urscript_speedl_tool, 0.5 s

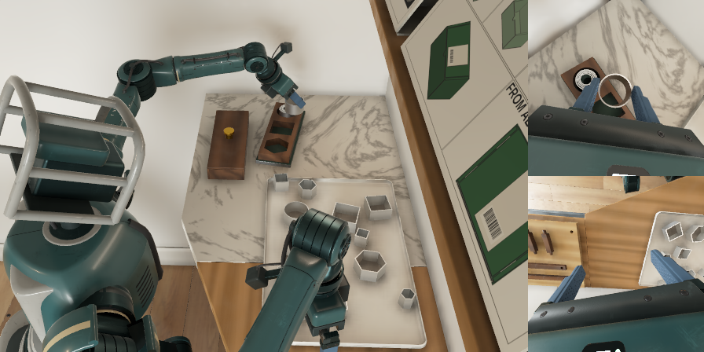R 75 739 501, 0 100 0, -27 0 96, 110. L 88 866 1351, 52 79 32, 54 -2 -84, 54. Base. Camera 986, 0 65 76, 100 0 0

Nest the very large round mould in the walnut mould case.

speedl(in_tool([0.000, 0.000, 0.000, 0.00, 0.00, 0.00]), a=5) # right
rq_move(0) # right
speedl(in_tool([0.010, -0.105, 0.047, 0.11, 0.01, -0.12]), a=5) # left
rq_move(152) # left
set_base([0.000, 0.000, 0.000])
